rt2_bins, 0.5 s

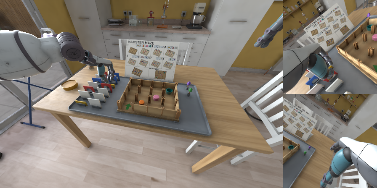R 693 -350 368, 0 0 -100, 100 0 0, 119, tips 21 -14 152, 30 130 154, 6 130 155. L 726 326 132, 3 -2 -100, -97 26 -3, 14, tips 21 -41 153, 30 -75 154, 6 -75 155. Base. Head 12 42. Camera 263 17 473, 73 15 -67, 21 -98 0

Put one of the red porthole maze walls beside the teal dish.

0 128 128 128 128 128 128 0 128 128 128 128 128 128 128 128 128 139 156 113 127 127 176 225 128 128 128 128 128 128 128 128 128 128 128 128 128 128
